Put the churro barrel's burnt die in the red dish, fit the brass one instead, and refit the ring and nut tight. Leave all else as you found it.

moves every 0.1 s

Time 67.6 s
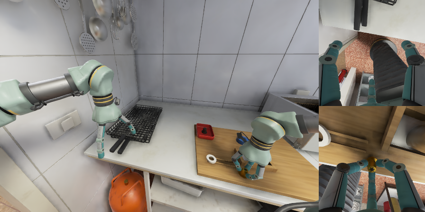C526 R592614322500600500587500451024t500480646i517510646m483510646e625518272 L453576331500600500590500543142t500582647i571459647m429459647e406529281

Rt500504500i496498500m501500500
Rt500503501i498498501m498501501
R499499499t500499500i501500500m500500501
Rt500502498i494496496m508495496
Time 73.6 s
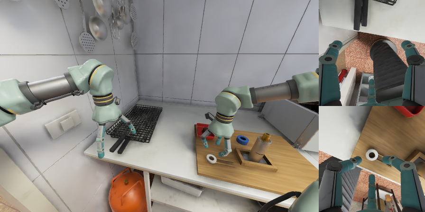C526 R564599340500600500597500475056t500464647i532518647m469518647e611511295 L454575331500600500590500543142t500582647i571459647m429459647e406529280

R499522498
R500511499
R500505499
R500501499
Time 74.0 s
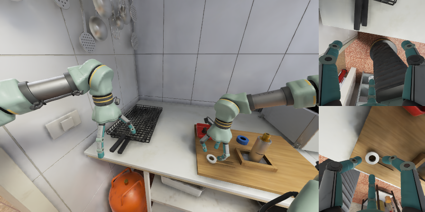C526 R564604340500600500597500475056t500464647i532518647m469518647e612514297 L453575331500600500590500543142t500582647i571459647m429459647e406529280

hold
hold
R500506498
R500515498500500499500
R501523498
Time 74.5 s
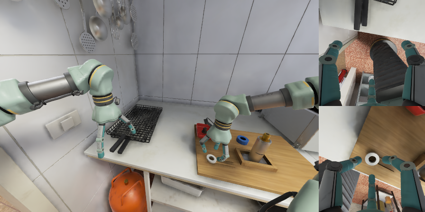C526 R564606340499600500597501475056t500464647i532518647m469518647e612516298 L453575331500600500590500543142t500582647i571459647m429459647e406529280

R501526499t500504500i496498500m504498500
R500522499t500512500i489494500m510494500
R500515498t500504499i495497499m505497499
R500507498500500500500t500502500i498499500m502499500
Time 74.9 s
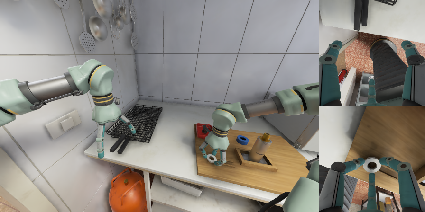C526 R564615340500600500597500476041t500472647i525514647m475514647e612520302 L454575331500600500590500543142t500582647i571459647m429459647e406529280

R500502498t500501500i498499500m501500500
Rt500506499i493496498m506497498
Rt500510497i489493496m511494496
Rt500511496i487492494m513492495
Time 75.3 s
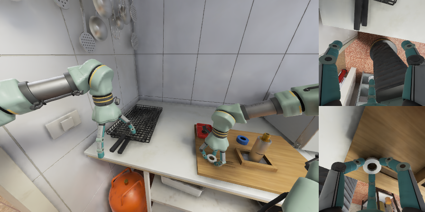C526 R564616340500600500597500475039t500473646i524514647m476514646e612520303 L453575331500600500590500543142t500582647i571459647m429459647e406529280

R500497499m512493496
R500490498t500509497
R500481498m511494496
R499466498
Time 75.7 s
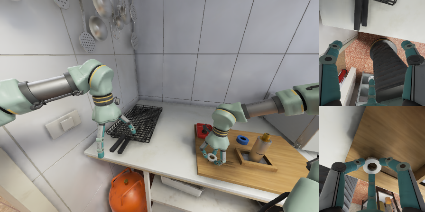C526 R564614339500600500597500475038t500473646i524513646m477513646e612519301 L453575331500600500590500543142t500582647i571459647m429459647e406529280

R499454499
R499442499500498500500
R500436499500497500500
R503433498500496500500
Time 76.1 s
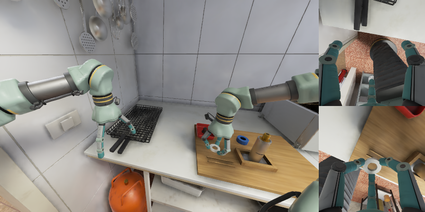C526 R564595340500600500597500477038t500473646i524513646m477513646e611510293 L453575331500600500590500543142t500582647i571459647m429459647e406529280

R507434498500496500500
R519439498500495500500
R533448498500495500500
R549466498500494500500
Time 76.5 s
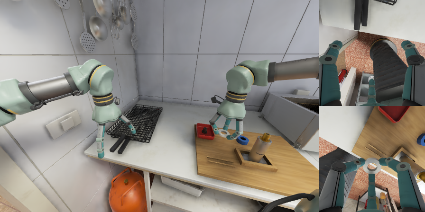C526 R570574340500600500598500483038t500473646i524513646m477513646e610502282 L454575331500600500590500543142t500582647i571459647m429459647e406529280

R559482498500494499500
R565494498499494499500
R566498498499495499500i488493495m512495495
R565499498500496499500
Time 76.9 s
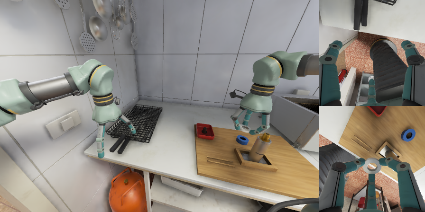C526 R592570340499600500599500489038t500473646i524513646m477513646e615504273 L454575331500600500590500543142t500582647i571459647m429459647e406529281

R562499498500497499500
R554500498
R543501498
R528504498500499499500
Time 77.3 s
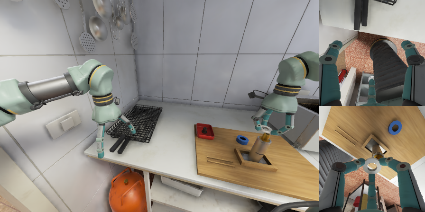C526 R612570340500600500600500492037t500473646i524513646m477513646e618506269 L453575331500600500590500543142t500582647i571459647m429459647e406529281

R516505499
R507503499
hold
hold
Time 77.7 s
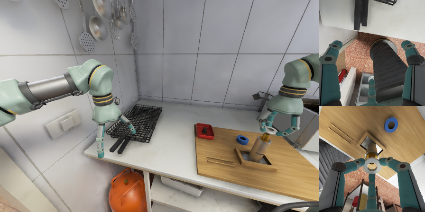C526 R616572340500600500600500493037t500473646i524513646m477513646e619507269 L453575331500600500590500543142t500582647i571459647m429459647e406529280

hold
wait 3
R499504498
R498510497501500500500
R498515497
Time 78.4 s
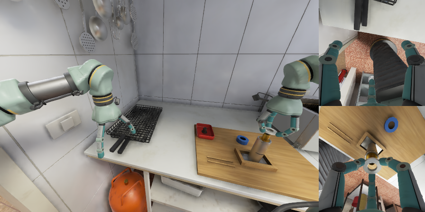C526 R616573339500600500600500493037t500473646i524513646m477513646e619508269 L453575331500600500590500543142t500582647i571459647m429459647e406529280

R499516498
R500517498
R500517499
R499515499
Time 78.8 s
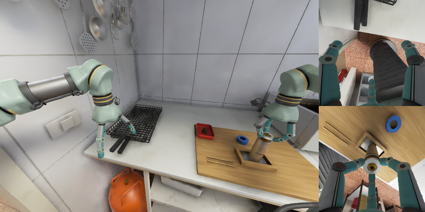C526 R616580339500600500600500493037t500473646i524513646m477513646e622511269 L453575331500600500590500543142t500582647i571459647m429459647e406529280

R499511499
R499507498
hold
hold
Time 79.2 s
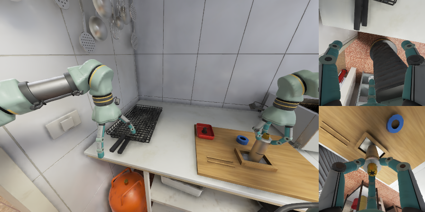C526 R616583339500600500600500493037t500474646i524513646m478513646e623513269 L453575331500600500590500543142t500582647i571459647m429459647e406529281

hold
Rt500505498i494496498m506497498
R500497499t500499500i499500500m500499500
R500495499t500498500i501501500m499501500
R500491499t500497500i502501500m498501500
R499482499t500497500i503502500m497502500
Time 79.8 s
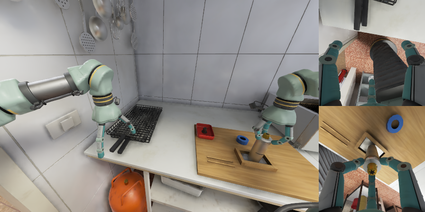C526 R616582339500600500600500493042t500471646i526514647m476514646e622512269 L453575331500600500590500543142t500582647i571459647m429459647e406529280

R500473501t500493500i506504500m493504500
R504470517500499500500t500489500i510506500m489506500
R509473535500497500500t500490500
R513484552500495500500
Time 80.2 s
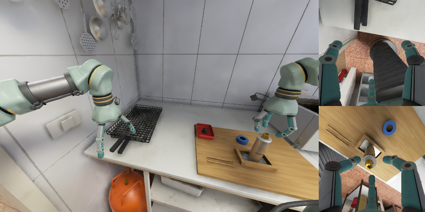C526 R618573345500600500600500494063t500460646i534520647m466519646e619509275 L453575331500600500590500543142t500582647i571459647m429459647e406529281

R516496559500493500500
R515513557500492500500
R513528549501492500500
R510544534501492500500
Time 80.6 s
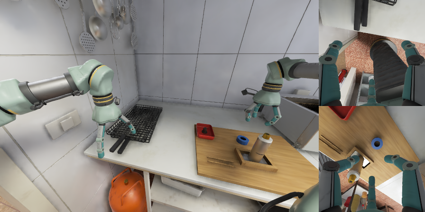C526 R623576365500600499600500503068t500458646i536521647m464521646e613514295 L453575331500600500590500543142t500582647i571459647m429459647e406529280

R506554520501493500500
R503554508501495500500
R500548501501497500500
R499535499
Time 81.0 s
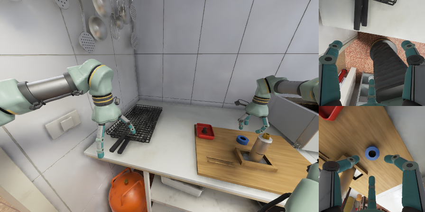C526 R624595371499600499600501510068t500458646i536521647m464521646e616525301 L453575331500600500590500543142t500582647i571459647m429459647e406528280

R499523498
R499512498
R499505498
hold
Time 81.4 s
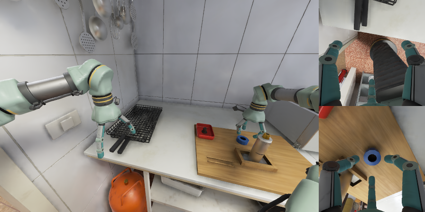C526 R624602371500600500599500510068t500458646i536521647m464521646e617529301 L453575331500600500590500543142t500582647i571459647m429459647e406529280

hold
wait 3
R499498497
hold
hold
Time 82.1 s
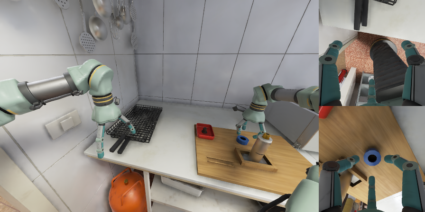C526 R624602371500600500599500510068t500458646i536521647m464521646e617529301 L453575331500600500590500543142t500582647i571459647m429459647e406529280

hold
R500504497
R500511497e504512502
R500521497500499499500
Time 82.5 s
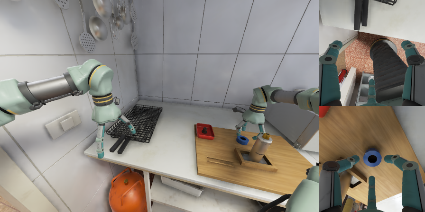C526 R624605371500600500599500510068t500458646i536521647m464521646e618530301 L453575331500600500590500543142t500582647i571459647m429459647e406529280

R500526498
R500527498
R500522498t500504500i496498500m503498500
R500515498t500511500i490495500m509495500
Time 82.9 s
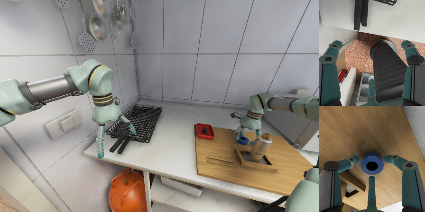C526 R625614371500600500599500511064t500460646i535520647m465520646e620536302 L453575331500600500590500543142t500582647i571459647m429459647e406529280

R500509498t500507499i491495498m508495499
R499504498t500501500i498499500m501499500
Rt500502500i498498500m502499500
Rt500513496i485491495m515492495
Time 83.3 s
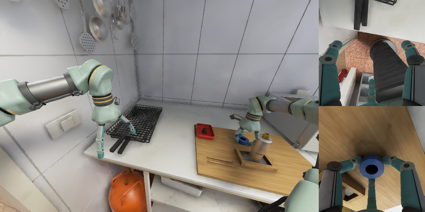C526 R625616371501600500599499511053t500465646i530517646m470517646e620538303 L453575331500600500590500543142t500582647i571459647m429459647e406529280

Rt500523492i473484488m528485488
Rt500527489i467481482m533481482
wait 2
R500497498
R500491498m531481483
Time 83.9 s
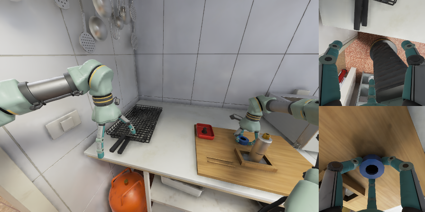C526 R625616371500600500599500511049t500467646i528516646m472516646e620538303 L453575331500600500590500543142t500582647i571459647m429459647e406529280

R500482498
R499467497
R499454497501499500500
R499442497500496500500
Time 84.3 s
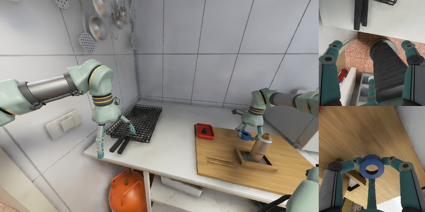C526 R625607371500600500599500511049t500467646i528517646m471516646e619532301 L453575331500600500590500543142t500582647i571459647m429459647e406529280

R499436497500493500500
R498434497500490500500
R498433496500489500500
R497434491500488500500
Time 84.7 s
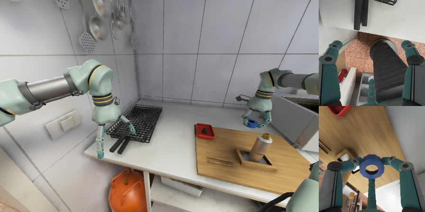C526 R624582370500600500597500523049t500467646i528517646m471516646e614520300 L453575331500600500590500543142t500582647i571459647m429459647e406529280

R495438482500488500500
R491450467500488500500
R488464453500488500500
R486479443499490500500
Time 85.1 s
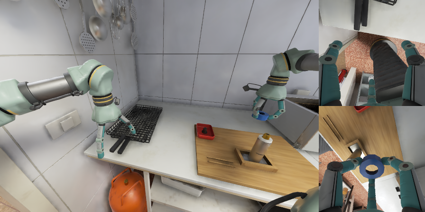C526 R621566359500600501593499538049t500467646i528517646m471516646e612509290 L453575331500600500590500543142t500582647i571459647m429459647e406529280

R485491441499491500500e517491447
R487499448
R489503459
R492505473
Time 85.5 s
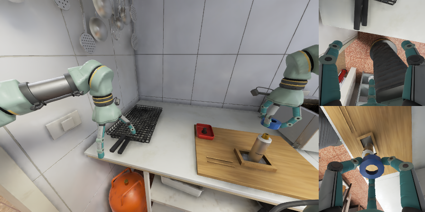C526 R617566342500600501590499543049t500467646i528517646m471516646e618507272 L453576331500600500590500543142t500582647i571459647m429459647e406529281

R494505483
R497503492500499500500
hold
R500499498500500500500
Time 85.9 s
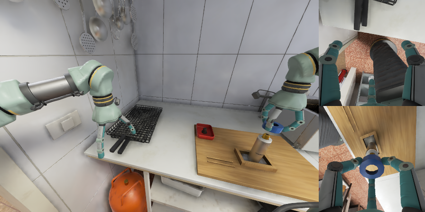C526 R616567339500600500590499544049t500467646i528517646m471516646e619507268 L453576331500600500590500543142t500582647i571459647m429459647e406529281

R499498498
R499498498
hold
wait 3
R500505499
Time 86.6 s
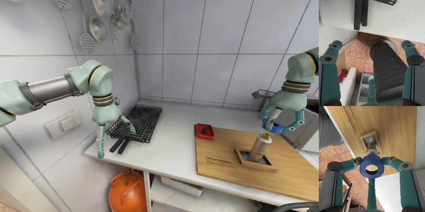C526 R616567339500600500590500544049t500467646i528517646m471516646e619507268 L453576331500600500590500543142t500582647i571459647m429459647e406529281

R500513500
R499524500
R500529500
R499527499
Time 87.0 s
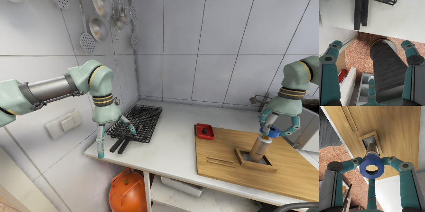C526 R616574340500600500590500544049t500467646i528517646m471516646e621511269 L453576331500600500590500543142t500582647i571459647m429459647e406529281

R499521499
R499515498
R500511498
R500508498
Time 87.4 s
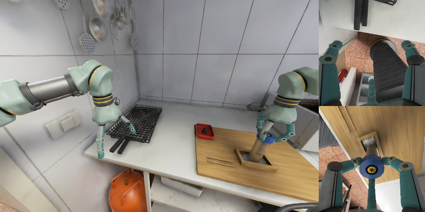C526 R616581340500600500590500544049t500467646i528517646m471516646e623514269 L453576331500600500590500543142t500582647i571459647m429459647e406529280

R499507498
hold
hold
R500500499
hold
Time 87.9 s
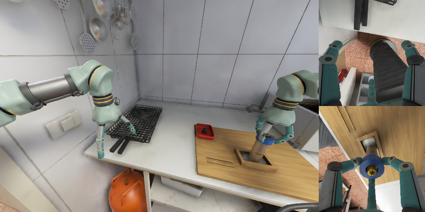C526 R616583340500600500590500544049t500467646i528517646m471516646e624515270 L453576331500600500590500543142t500582647i571459647m429459647e406529281

hold
R500500499500508501500
R500500499500519501500
R500500499500537500500
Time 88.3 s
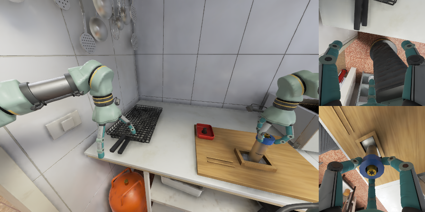C526 R616583340500600500595500531049t500467646i528516646m471516646e624515270 L453576331500600500590500543142t500582647i571459647m429459647e406529281

R500500499500553500500e501504502
R500500499500564500500
R500500499500568500500
R500500499500569500500
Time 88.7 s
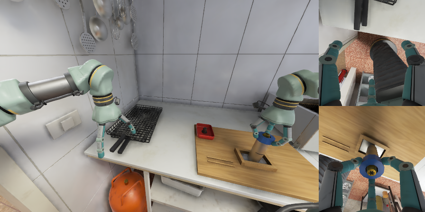C526 R616583340500600500595500468049t500467646i528516646m471516646e624515270 L453575331500600500590500543142t500582647i571459647m429459647e406529281

R499500499500569500500
R499500499501569500500e502503502
R500500499500569500500
R500500499500569500500
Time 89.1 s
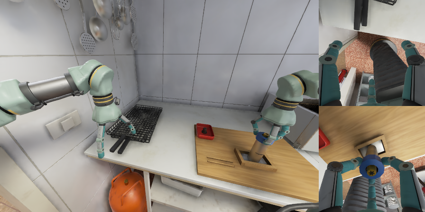C526 R616583340500600500530500405049t500467646i528517646m471516646e624516270 L453575331500600500590500543142t500582647i571459647m429459647e406529281

R500500499500569500500
R499500499500569500500
R500500499500569500500e501503502
R500500499500569500500
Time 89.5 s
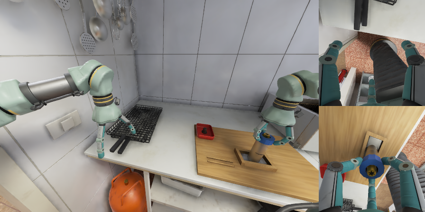C526 R616583340500600500449500414049t500467646i528517646m472516646e624515270 L453575331500600500590500543142t500582647i571459647m429459647e406529281

R500500499500569500500
R499500499500569500500
R499500499500569500500
R500500499500569500500e501502503
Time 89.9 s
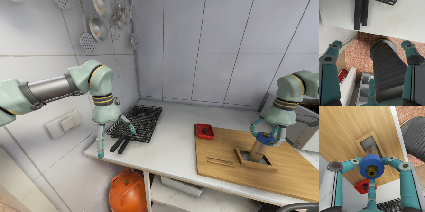C526 R616583340500600500402500480049t500467646i528516646m472516646e624515270 L453575331500600500590500543142t500582647i571459647m429459647e406529281

R500500499500569500500
R500500499500569500500
R500500499500569500500
R500500499500569500500
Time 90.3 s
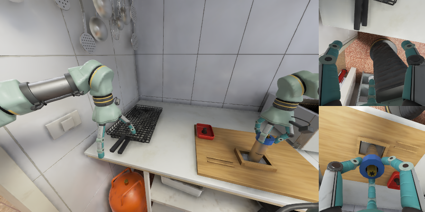C526 R616584340500600500419500559049t500467646i528516646m472516646e624515270 L453576332500600500590500543142t500582647i571459647m429459647e406529281

R500500499500567500500t500520493i475486489m524485489e501503503
R500500499500554500500t500507498i491495497m509494497
R500500499500539500500t500499500i501500500m499500500
R500500499500521500500t500498500i501501500m498501500
